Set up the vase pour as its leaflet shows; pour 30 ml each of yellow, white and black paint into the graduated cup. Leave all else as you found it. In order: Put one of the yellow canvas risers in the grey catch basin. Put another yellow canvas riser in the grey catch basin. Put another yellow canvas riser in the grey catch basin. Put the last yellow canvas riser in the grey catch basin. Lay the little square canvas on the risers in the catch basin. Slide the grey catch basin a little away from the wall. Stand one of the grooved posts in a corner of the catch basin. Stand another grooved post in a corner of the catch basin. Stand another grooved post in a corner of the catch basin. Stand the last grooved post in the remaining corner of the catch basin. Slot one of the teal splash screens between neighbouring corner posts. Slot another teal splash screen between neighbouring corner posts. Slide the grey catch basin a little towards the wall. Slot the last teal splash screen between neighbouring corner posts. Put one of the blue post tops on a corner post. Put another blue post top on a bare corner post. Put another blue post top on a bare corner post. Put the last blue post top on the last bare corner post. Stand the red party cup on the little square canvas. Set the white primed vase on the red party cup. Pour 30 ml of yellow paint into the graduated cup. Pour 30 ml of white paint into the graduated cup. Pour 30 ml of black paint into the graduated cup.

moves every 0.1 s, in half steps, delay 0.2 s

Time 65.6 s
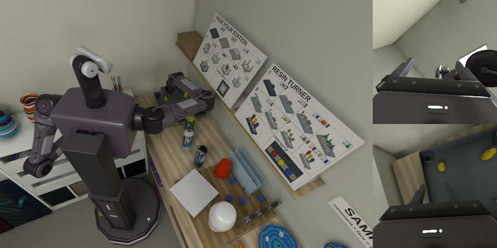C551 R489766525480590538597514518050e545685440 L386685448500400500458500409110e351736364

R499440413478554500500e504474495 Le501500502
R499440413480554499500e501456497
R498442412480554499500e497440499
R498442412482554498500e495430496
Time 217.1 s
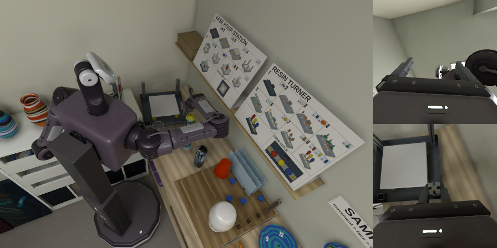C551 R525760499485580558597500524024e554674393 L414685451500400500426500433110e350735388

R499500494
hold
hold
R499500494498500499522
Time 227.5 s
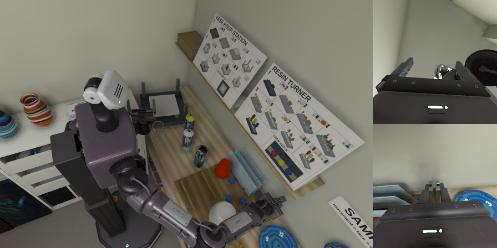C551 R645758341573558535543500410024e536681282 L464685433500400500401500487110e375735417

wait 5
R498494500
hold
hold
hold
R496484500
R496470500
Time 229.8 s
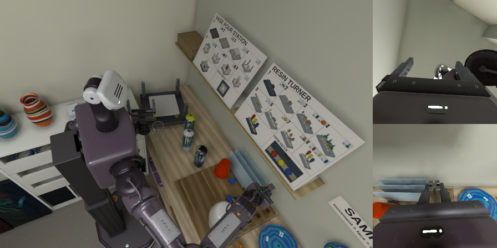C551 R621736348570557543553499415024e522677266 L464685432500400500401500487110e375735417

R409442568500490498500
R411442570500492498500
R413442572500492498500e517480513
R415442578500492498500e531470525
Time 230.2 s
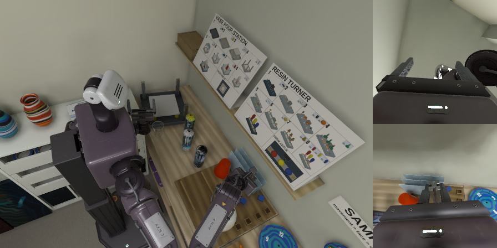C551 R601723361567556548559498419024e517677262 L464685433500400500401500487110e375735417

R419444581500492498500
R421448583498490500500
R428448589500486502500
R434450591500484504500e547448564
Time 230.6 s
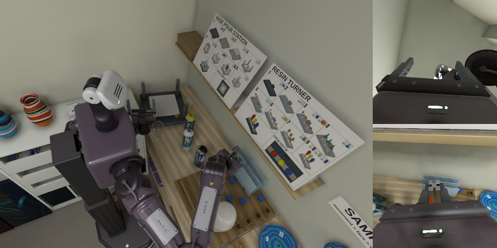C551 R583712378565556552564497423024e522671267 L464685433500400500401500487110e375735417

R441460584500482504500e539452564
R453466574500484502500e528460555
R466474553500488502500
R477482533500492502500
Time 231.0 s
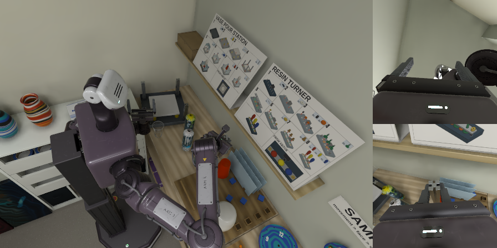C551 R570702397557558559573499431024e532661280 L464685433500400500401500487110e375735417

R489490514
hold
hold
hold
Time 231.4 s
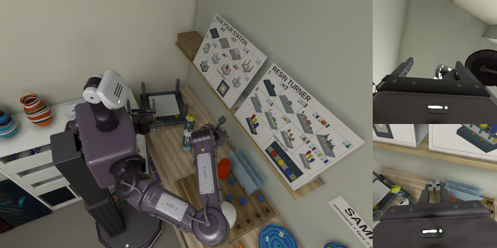C551 R566699404553558562576500435024e535657287 L464685433500400500401500487110e375735417

hold
hold
R496500500
hold
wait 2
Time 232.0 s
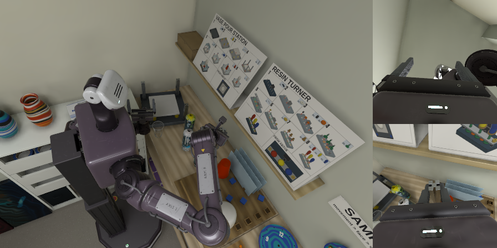C551 R566699403553558562576500435024e535657287 L464685433500400500401500487110e375735417

B500500503
R498498500 B500501512
B501502525
B501503537
B501503548
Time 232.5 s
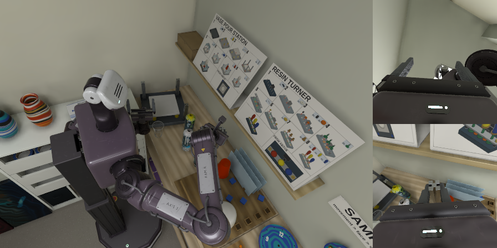C551 R565699405552558563577500436024e536657288 L463685433500400500401500486110e374735417

B501504557
B501505565
B501506570
B501506574
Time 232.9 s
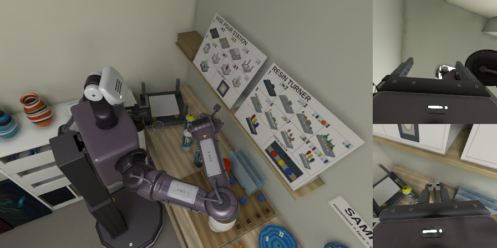C551 R559699425543558569585500447024e546657305 L453685439500400500404500472110e368735409

B501505575
R496498499 B501505573
B501505569
B501505562
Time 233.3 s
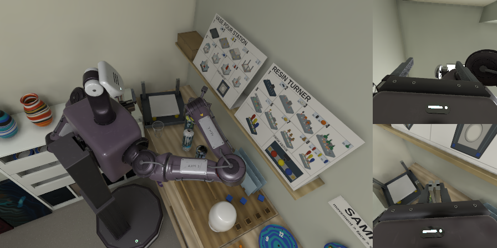C551 R541699455526558577595500468024e556657334 L435685444500400500413500451110e359735396

B501504555
B501503545
B501502534
B500502521
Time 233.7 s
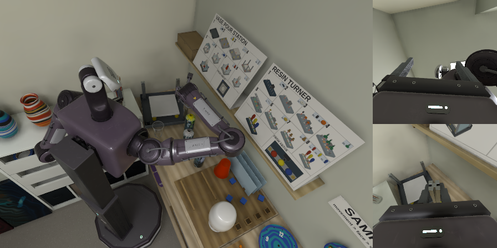C551 R521699476511558581599500487024e559657361 L420685445500400500424500435110e354735383

B500501509
hold
hold
hold
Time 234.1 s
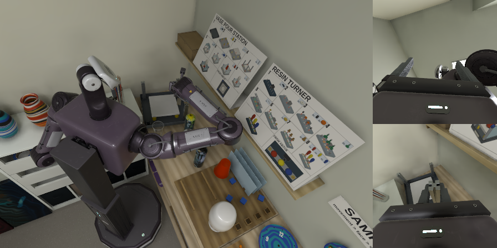C551 R512699483505558581600500494024e559657371 L414685444500400500429500430110e352735378

hold
hold
hold
hold
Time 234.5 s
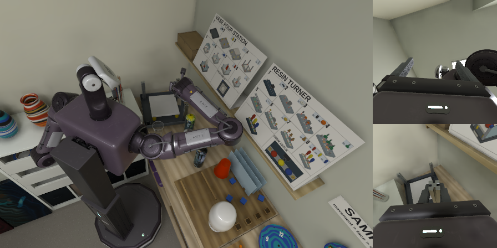C551 R513699483505558581600500494024e559657371 L414685444500400500429500430110e352735378

R480514498500496500500
R458534500500494500500
R436556501500490500500
R414572501500486500500
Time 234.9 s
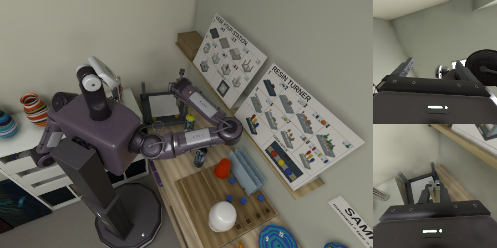C551 R510702483503558581600500496024e559657372 L414685444500400500429500430110e352735378

R405580500500484500500
R405582500500484500500e485520567
R406582498502484501500
R406582498502484501500
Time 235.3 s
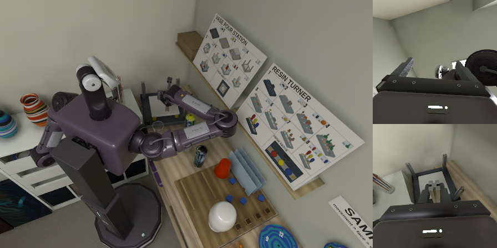C551 R492718484495558581600500506024e558661384 L414685444500400500429500430110e353735378

R408580499500484500500
R412578500500484500500
R428570498500486500500e469536554
R446560497500490500500e472526544
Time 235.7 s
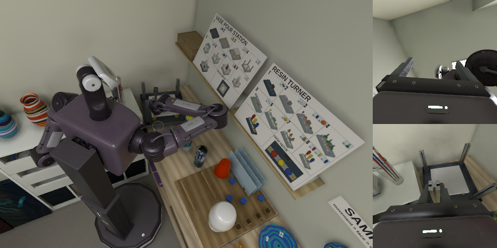C551 R472737484485558580598500518024e552669400 L414685444500400500429500430110e352736378

R472546498
R491534499502498501500
R500516497
R502504497
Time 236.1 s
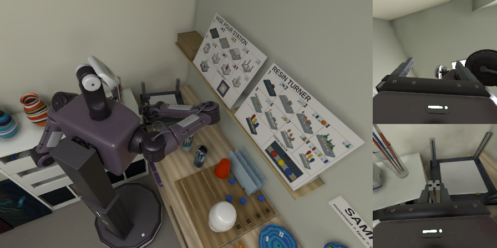C551 R462750484481558579597500524024e546675410 L414685445500400500429500430110e352735378

hold
hold
hold
hold
hold
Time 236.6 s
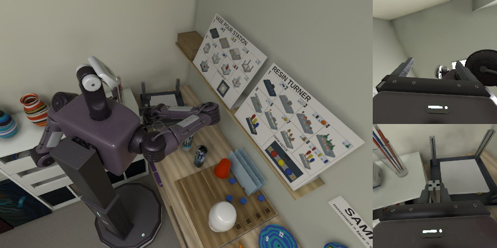C551 R462751484480558579597500524024e546676410 L414685444500400500429500430110e352735378

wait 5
R500500497
R501504496501500498500
R501508496
R500510497
R500510497
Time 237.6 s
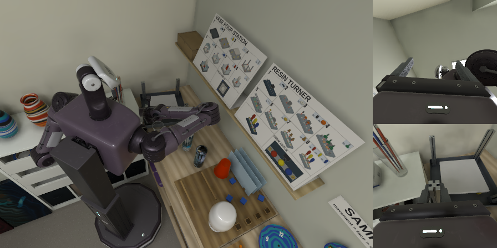C551 R462752484481557580597499524024e546677411 L414685444500400500429500430110e352735378

R500510497
R500510497
R500510497
R500512497
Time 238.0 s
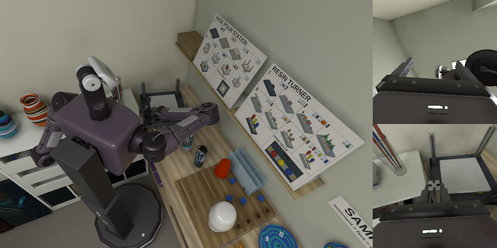C551 R462754484480557580597500524024e545678411 L414685444500400500429500430110e352735378

R501514498498500499500
R501516498
R501518498
R501518498
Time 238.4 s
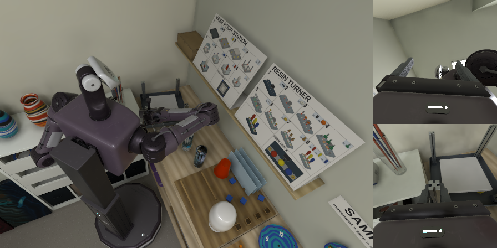C551 R462756484481557580597499524024e545678412 L414685444500400500429500430110e352736378

R501518498
R500518497
R500518497
R501518498
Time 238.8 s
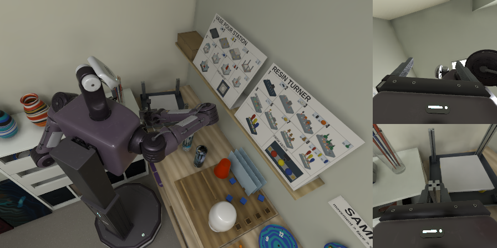C551 R462759484481557580597500524024e544679412 L414685444500400500429500430110e353736378

R502522497
R501524496
R500500500500500500500
R501500498497500498500
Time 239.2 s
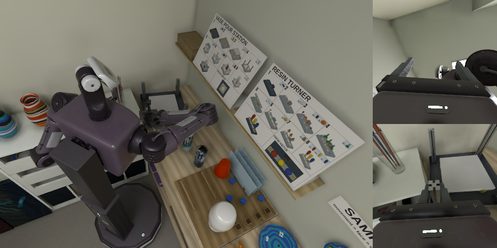C551 R462759484480556581597500524024e544680413 L414685444500400500429500430110e353736378

hold
hold
hold
hold
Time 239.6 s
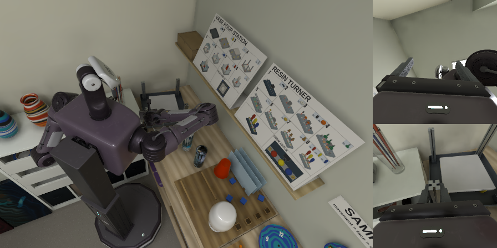C551 R462759484480557580597500524024e544680412 L414685445500400500429500430110e353736378

R501500496498500499522
hold
hold
R502500494
R501498496498500499500
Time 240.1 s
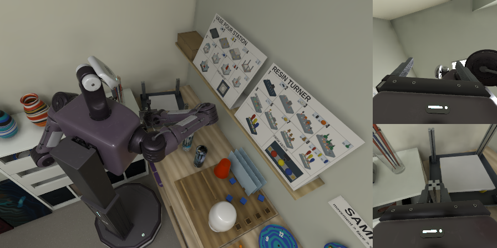C551 R462759484481557580597499524029e544680413 L414685445500400500429500430110e352735378

hold
hold
hold
R503490478
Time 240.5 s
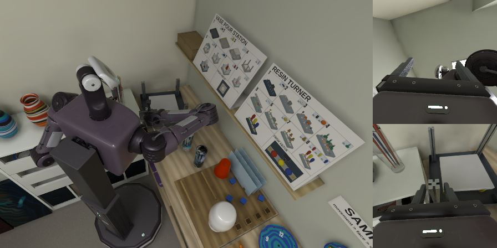C551 R462759483481558579597499524046e544680412 L414685444500400500429500430110e352735378

R510480454500498500470
R521464439498486499500
R535452436495474497500e559466409
R564450454494474498500e567476369 Le502502501
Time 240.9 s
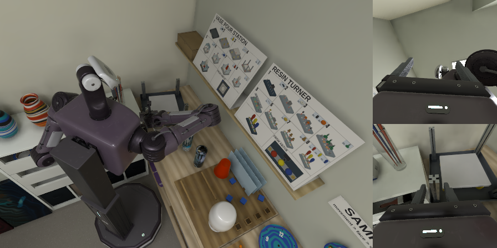C551 R464756477479558579597499526046e547678409 L414685445500400500429500430110e352735378

R594458473493478500500e557484352
R608464488493482500500e541502351
R612468500494482501500e521508376
R611476512496482499500e509500411
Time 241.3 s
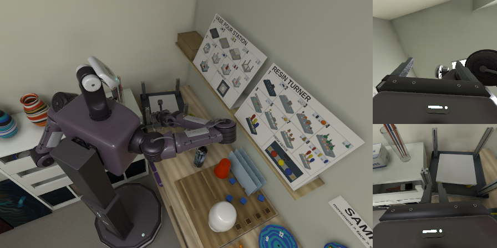C551 R480746469467562571590499543016e560672383 L414685444500400500429500430110e352735378

R606478523497480500500e500490454
R590484531499480502500e499488487
R573490532499480502500e501496506
R550492523500486500500e499498512
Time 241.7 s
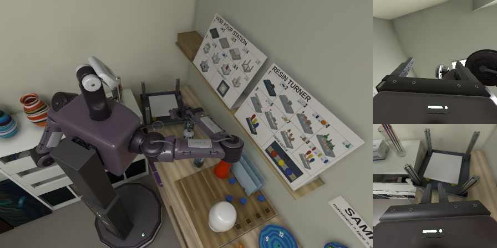C551 R505741472456563564583501555016e563672362 L414685444500400500429500430110e353735378

R530494513500492500500
R513496506500496500500
hold
hold
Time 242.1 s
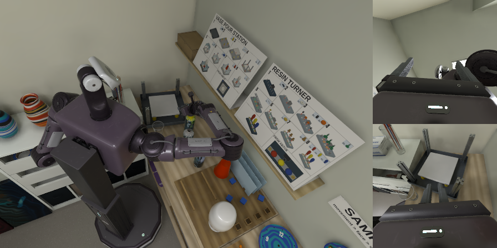C551 R515740477450563559578502563016e562671364 L414685444500400500429500430110e352736378

hold
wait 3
R494500498
hold
hold
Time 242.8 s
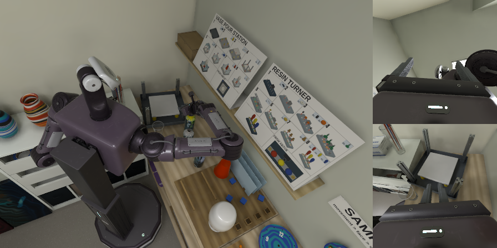C551 R515740477450563559577502563016e562671364 L414685444500400500429500430110e352736378

R498498499
hold
B500499497
B498496487
B497492473
B495488459
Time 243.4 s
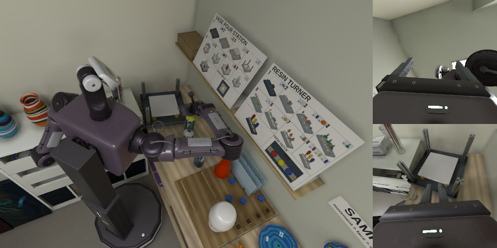C551 R515740477450563559578502563016e562671364 L414685444500400500429500430110e352736378

B493484447
B492481438
B491480433
B491480429
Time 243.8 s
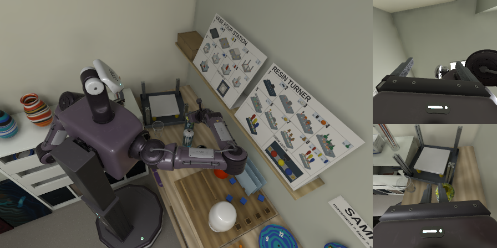C551 R530740462458563565584502553016e564671344 L426685442500400500421500439110e357736383

B490480428
B491480431
B492481437
B493484445
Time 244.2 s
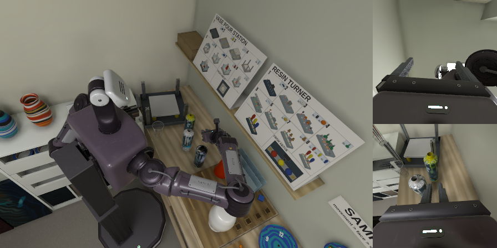C551 R554740430472563573594502534016e561671308 L447685432500400500410500457110e367736391

B494487455
B496491468
B498495482
hold
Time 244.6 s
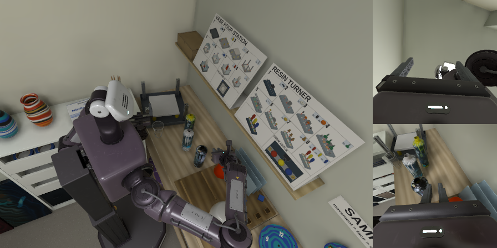C551 R567740401485563576598502517016e553671280 L463685422500400500404500474110e376736394

hold
hold
hold
hold
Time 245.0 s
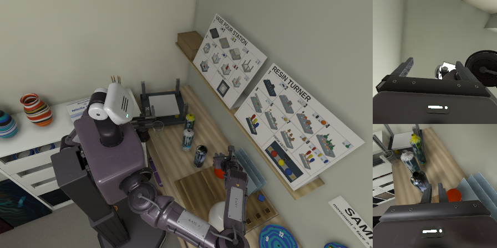C551 R568740396488563577599502514016e551671275 L465685420500400500403500477110e378736395

hold
hold
hold
hold
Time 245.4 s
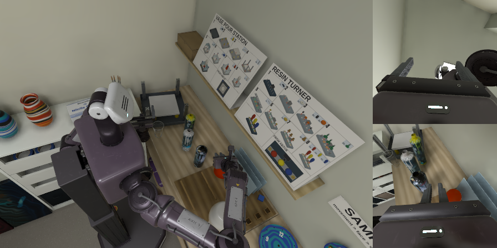C551 R568740396488563577599502514016e550671275 L465685420500400500403500477110e378736395

R511498487500498500500
R530498470500494498500
R553504455502490496500
R569514453502488494500
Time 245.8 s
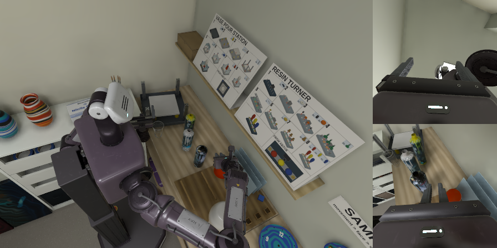C551 R569740395487563577599502515016e550671274 L465685420500400500403500477110e378736395

R576538473507484490500
R576560499509480487500
R579564513505480492500
R579550517500480500500
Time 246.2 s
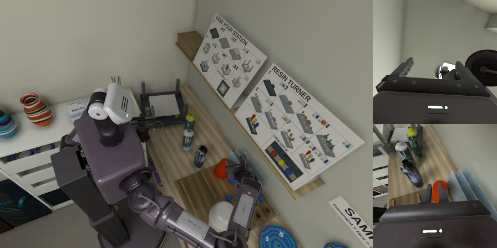C551 R584744386483561577597496524016e551673275 L465685420500400500403500477110e378736395

R573526513495482508500
R564508504491486513500
R542502501491490511500
R522506499495494508500
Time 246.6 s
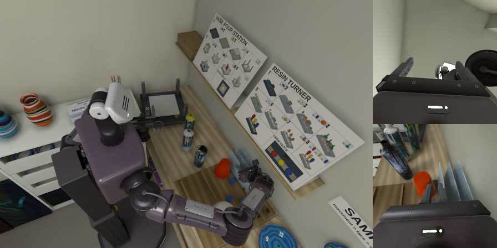C551 R601756389471561574592496539016e559678296 L465685420500400500403500477110e378736395

hold
R502498500
hold
hold
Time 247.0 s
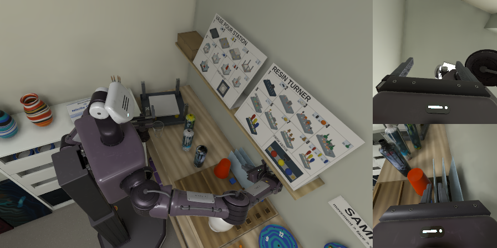C551 R608757390462561570589504545016e561681309 L465685420500400500403500477110e377735395

R496500500
hold
hold
hold
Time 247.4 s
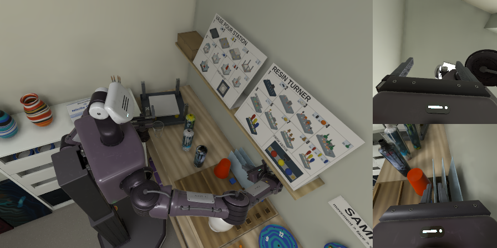C551 R608757390463561570590504544016e561681309 L465685420500400500403500477110e378736395

hold
hold
R496494500
hold
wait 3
